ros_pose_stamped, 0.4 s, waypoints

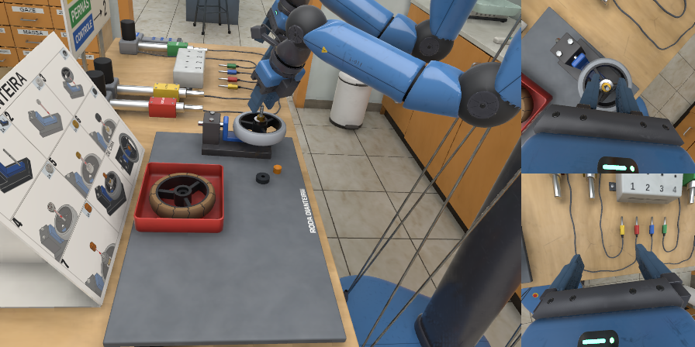R 474 -430 162, 40 -22 -89, 10 -96 28, 94. L 501 -165 129, 24 -40 -89, -86 -51 0, 32. Camera 617 652 532, -13 -80 -59, -99 9 10
right_pose: {position: {x: 0.4737, y: -0.4303, z: 0.1622}, orientation: {x: 0.969, y: 0.077, z: 0.195, w: 0.127}}
right_gripper: {position: 0.0940}
left_pose: {position: {x: 0.5011, y: -0.1652, z: 0.1294}, orientation: {x: 0.845, y: -0.479, z: 0.209, w: 0.116}}
left_gripper: {position: 0.0316}

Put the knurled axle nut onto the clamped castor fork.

right_pose: {position: {x: 0.4738, y: -0.4305, z: 0.1621}, orientation: {x: 0.969, y: 0.077, z: 0.195, w: 0.127}}
left_pose: {position: {x: 0.5014, y: -0.1009, z: 0.1555}, orientation: {x: 0.874, y: -0.460, z: 0.136, w: 0.085}}
left_gripper: {position: 0.0417}
